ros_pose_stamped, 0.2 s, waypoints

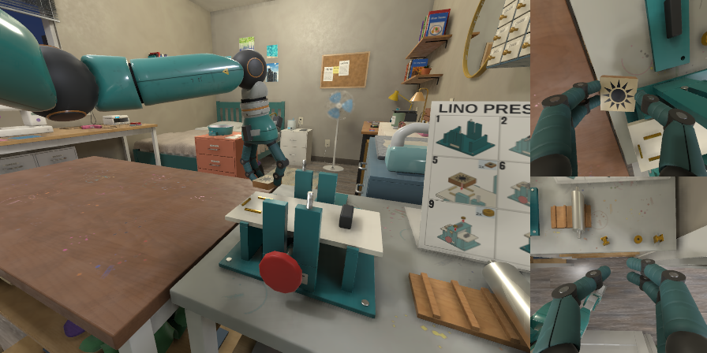R 418 -206 218, 38 16 -91, 39 -92 1, 22, tips 0 -20 146, 12 19 146, -12 19 147. L 527 425 93, 16 -6 -99, 7 -100 7, 43, tips 0 30 145, 12 -30 146, -12 -30 146. Base. Head 46 19. Camera 173 67 267, 66 68 -32, 72 -70 0
right_pose: {position: {x: 0.4176, y: -0.2055, z: 0.2181}, orientation: {x: -0.957, y: -0.197, z: -0.208, w: 0.040}}
right_gripper: {position: 0.0222}
right_thumb: {thumb_x: 0.0000, thumb_y: -0.0202, thumb_z: 0.1456}
right_index: {index_x: 0.0115, index_y: 0.0190, index_z: 0.1461}
right_middle: {middle_x: -0.0115, middle_y: 0.0192, middle_z: 0.1468}
left_pose: {position: {x: 0.5271, y: 0.4253, z: 0.0931}, orientation: {x: 0.996, y: 0.036, z: 0.080, w: 0.033}}
left_gripper: {position: 0.0431}
left_thumb: {thumb_x: 0.0000, thumb_y: 0.0298, thumb_z: 0.1447}
left_index: {index_x: 0.0115, index_y: -0.0304, index_z: 0.1465}
left_middle: {middle_x: -0.0115, middle_y: -0.0304, middle_z: 0.1464}
base: {forward: 0.0000, left: 0.0000, turn_left: 0.000}
head: {pan: 0.800, tilt: 0.326}

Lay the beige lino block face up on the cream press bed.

right_pose: {position: {x: 0.4182, y: -0.2051, z: 0.2173}, orientation: {x: -0.958, y: -0.196, z: -0.207, w: 0.040}}
right_gripper: {position: 0.0215}
right_thumb: {thumb_x: 0.0000, thumb_y: -0.0196, thumb_z: 0.1448}
right_index: {index_x: 0.0115, index_y: 0.0186, index_z: 0.1461}
right_middle: {middle_x: -0.0115, middle_y: 0.0189, middle_z: 0.1464}
left_pose: {position: {x: 0.4920, y: 0.4036, z: 0.1131}, orientation: {x: 0.992, y: 0.090, z: 0.073, w: 0.043}}
left_gripper: {position: 0.0286}
left_thumb: {thumb_x: 0.0000, thumb_y: -0.0068, thumb_z: 0.1279}
left_index: {index_x: 0.0115, index_y: 0.0006, index_z: 0.1355}
left_middle: {middle_x: -0.0115, middle_y: -0.0001, middle_z: 0.1359}
base: {forward: 0.0005, left: -0.0005, turn_left: -0.001}
head: {pan: 0.798, tilt: 0.326}
